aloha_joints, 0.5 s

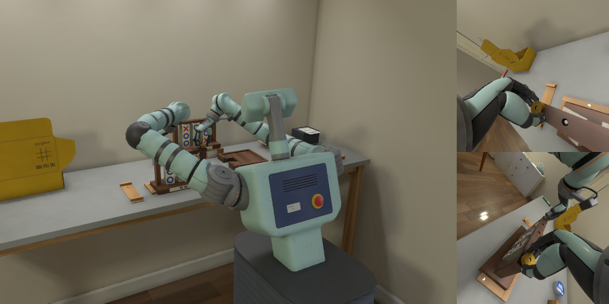R joints 106 22 -31 61 123 -114 7, 604 62 970, -1 1 -100, 0 100 1, 22, tips 12 22 104, 18 57 105, 3 57 105. L joints 132 72 -92 99 129 -131 157, 600 275 970, 0 0 -100, -49 -87 0, 22, tips 13 -21 104, 18 -57 105, 4 -56 105. Torso joints 93. Base. Camera -873 755 1526, 82 -46 -34, -48 -88 2
[2.297, 1.253, -1.611, 1.733, 2.244, -2.294, 2.743, 0.28, 0.013, -0.021, 0.104, 0.018, -0.057, 0.105, 0.004, -0.056, 0.105, 1.852, 0.387, -0.543, 1.069, 2.150, -1.987, 0.117, 0.27, 0.012, 0.022, 0.104, 0.018, 0.057, 0.105, 0.003, 0.057, 0.105, 0.093, 0.000, 0.000, 0.000]

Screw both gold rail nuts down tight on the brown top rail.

[2.225, 1.302, -1.511, 1.786, 2.140, -2.221, 2.553, 0.06, 0.014, -0.033, 0.102, 0.017, -0.050, 0.103, 0.003, -0.053, 0.104, 1.836, 0.419, -0.572, 1.159, 2.071, -1.919, 0.243, 0.07, 0.013, 0.032, 0.102, 0.017, 0.051, 0.103, 0.003, 0.054, 0.104, 0.093, 0.000, 0.000, 0.000]
